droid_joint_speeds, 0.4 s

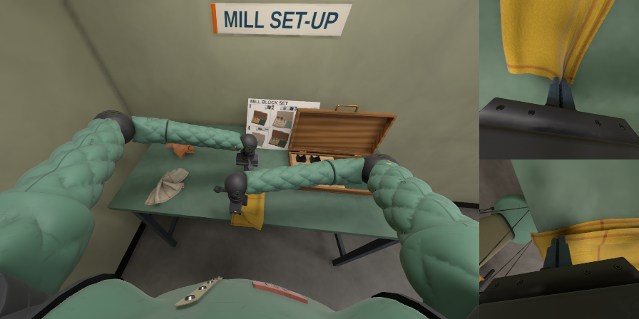R joints 63 28 -99 125 58 -87 13, 469 34 888, 0 0 -100, 100 -5 0, 2. L joints 78 27 -105 102 -106 72 76, 694 -6 889, 0 -1 -100, 5 100 -1, 3. Torso joints 829. Base. Head 3 47. Camera 145 5 1587, 67 4 -74, 5 -100 0

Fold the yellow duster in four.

[0.00, 0.00, 0.00, -0.01, 0.00, 0.00, -0.02, 1.00, 0.00, 0.00, 0.00, 0.00, 0.00, 0.00, 0.00, 1.00, 0.000, 0.000, 0.000, 0.000, 0.00, 0.00]
